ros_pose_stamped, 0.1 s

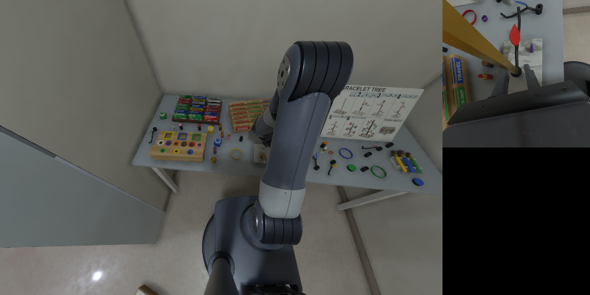R 422 -149 104, 10 -60 -80, -99 -16 0, 35. Base. Camera 11 153 742, 54 -1 -84, -1 -100 0
pose: {position: {x: 0.4224, y: -0.1491, z: 0.1037}, orientation: {x: 0.721, y: -0.616, z: 0.242, w: 0.206}}
gripper: {position: 0.0346}
base: {forward: 0.0000, left: 0.0000, turn_left: 0.000}

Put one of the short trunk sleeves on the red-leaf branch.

pose: {position: {x: 0.4212, y: -0.1459, z: 0.1092}, orientation: {x: 0.721, y: -0.616, z: 0.242, w: 0.206}}
base: {forward: 0.0001, left: 0.0001, turn_left: 0.000}
